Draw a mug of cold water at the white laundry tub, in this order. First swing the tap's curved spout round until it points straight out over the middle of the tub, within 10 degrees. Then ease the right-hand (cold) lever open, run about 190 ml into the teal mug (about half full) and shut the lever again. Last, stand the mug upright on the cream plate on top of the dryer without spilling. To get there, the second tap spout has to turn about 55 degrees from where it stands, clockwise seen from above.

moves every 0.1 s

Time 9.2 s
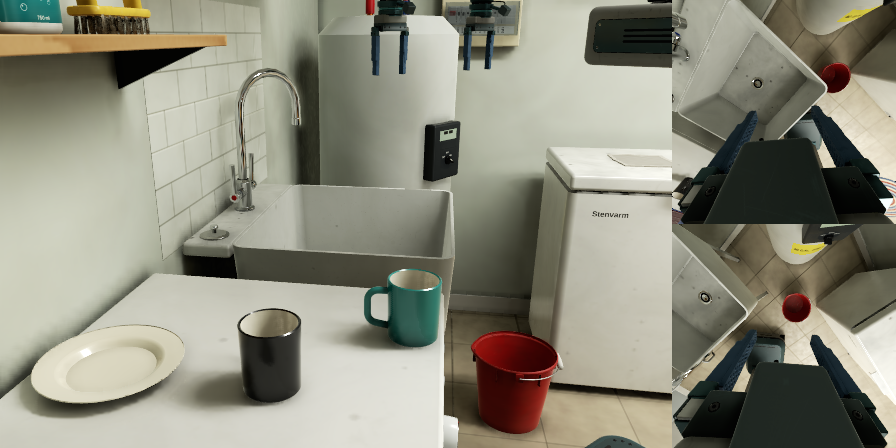C518 R603521694500600499581501558080e619458674 L534521645500600500582500558080e549458625

R501498499 L501498499
R501499499 L501499499
R500503499e499505501 L501503499e499505501
R500508499e499510501 L500508499e499510501
R500513499e499515501 L500513499e499515501
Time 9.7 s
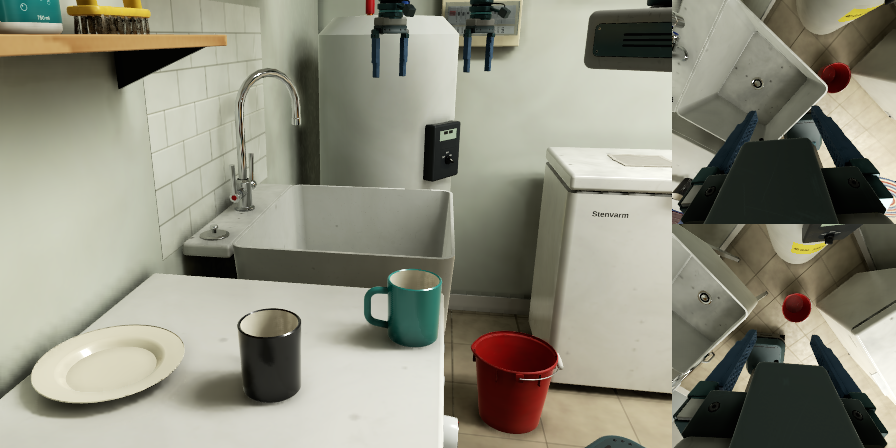C518 R603523694500600499581501558080e619460674 L534523645500600500582500558080e549460625

R501518499e500519501 L500518499e499519501
R501522499e500522501 L501522499e500522501
R501525499e500522501 L501525499e500522501
R500526499e499521501 L501526500e500521501
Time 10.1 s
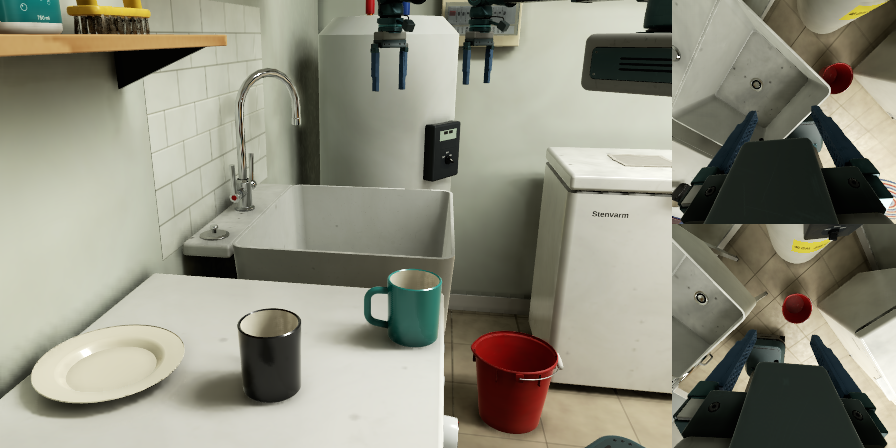C518 R603532694500600499581501558080e619469674 L534532645500600500582500558080e549469624

R500527499e499522501 L501527499e499522501
R501526499e499522501 L501526499e499522501
R501525499e500521501 L500525499e499521501
R501527499e500522501 L500527499e499522501
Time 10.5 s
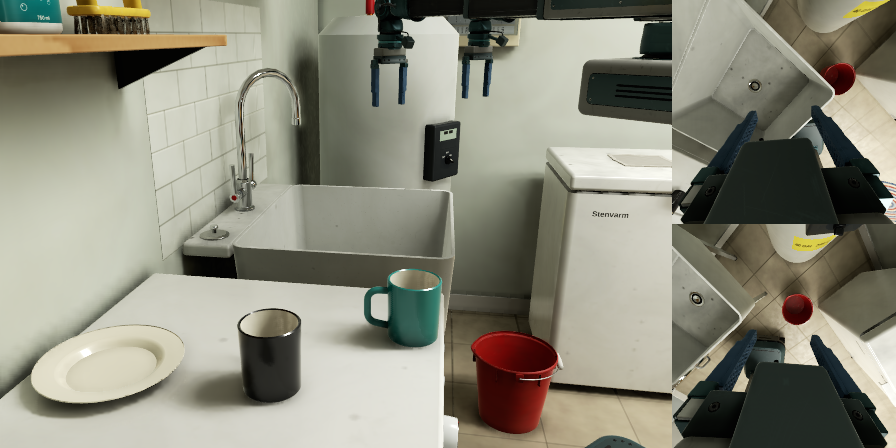C518 R603542693500600499581501558080e619479674 L534542645500600500582500558080e549479625

R500527499e499521501 L501527499e499521501
R500526499e499521501 L501526499e500521501
R501526499e499522501 L501526499e500522501
R501526499e500521501 L500526499e499521501
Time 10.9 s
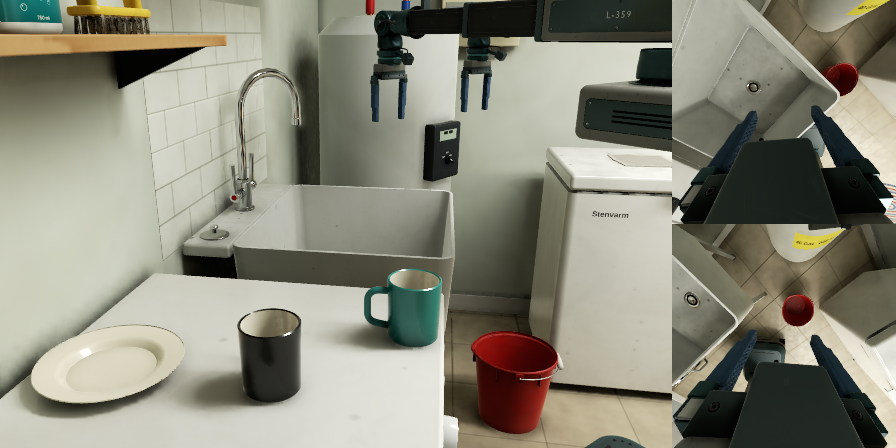C518 R603552693500600499581501558080e619489673 L534552645500600500582500558080e549489624

R501527500e500522501 L500527499e499522501
R500526500e499522501 L501526500e499522501
R500526499e499522501 L501526500e500522501
R501525499e500521500 L501525499e500521501
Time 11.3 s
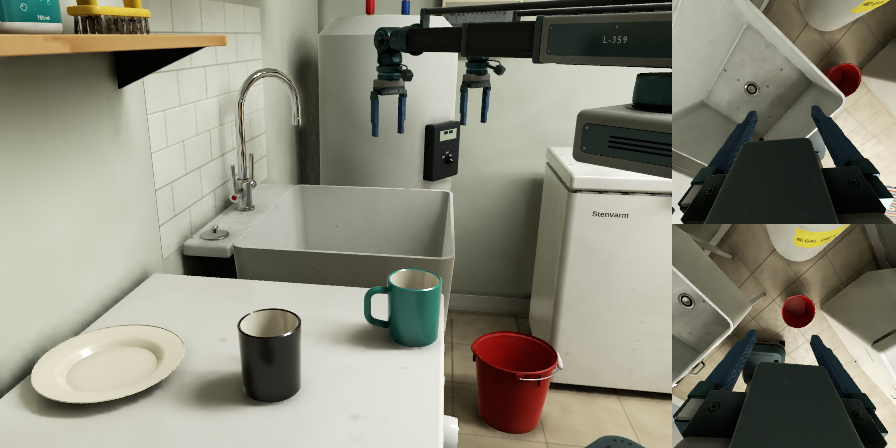C518 R603562694500600499581501558080e618499674 L534562645500600500582500558080e549499625

R501526499e500521500 L500526499e499521500
R501526499e500521500 L500526499e499521500
R500526499e499522500 L500526499e500522500
R500524499e499522501 L501524499e500522500
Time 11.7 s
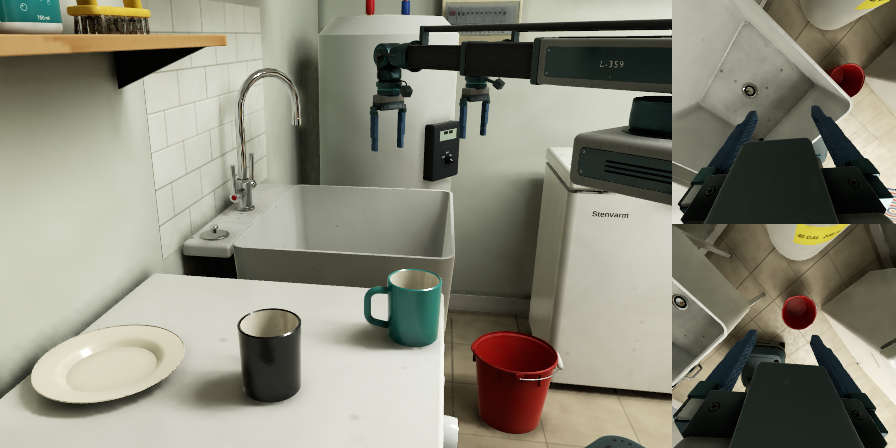C518 R603572694500600499581501558080e619509674 L534572645500600500582500558080e549509625

R500520499e500522501 L501520499e500522501
R501513499e500515501 L501513499e500515501
R501505499e500507501 L501505499e500507501
hold
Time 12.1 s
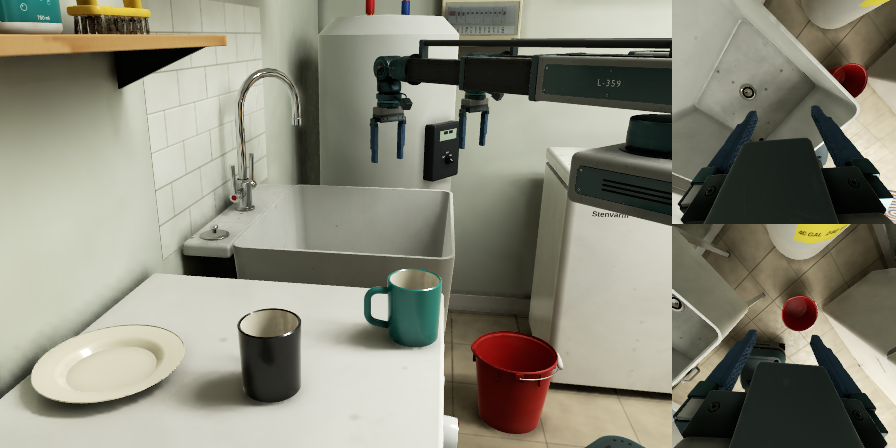C518 R603579693500600499581501558080e619516674 L534579645500600500582500558080e549516624

hold
L500497500
hold
hold
R491498501503498501480 L495498495500497500460
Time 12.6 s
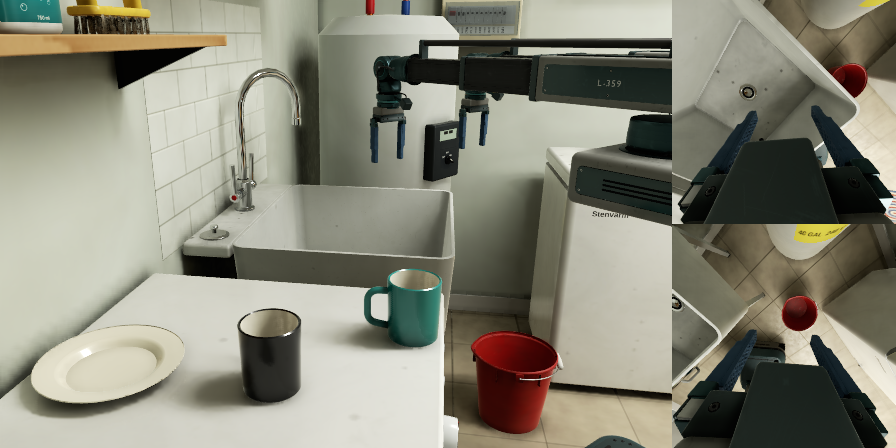C518 R603579694500600500581501558080e619516674 L533579645500600500581500558080e549516625

R479497503505495503500 L489498490501493500500
R467497503507493505500 L483498485501489501500
R458495503509492507500 L480498481501486501500
R451494501510491509500 L477498478501484501500
